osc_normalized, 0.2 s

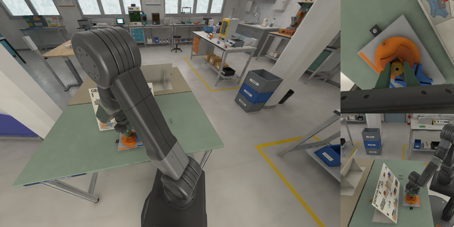R 288 361 69, 0 0 -100, 98 -17 0, 26. Base. Camera -89 17 675, 70 13 -70, 19 -98 0

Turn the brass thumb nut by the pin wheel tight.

[0.002, 0.000, 0.000, 0.000, -0.001, 0.006, 0.30, 0.000, 0.000, 0.000]
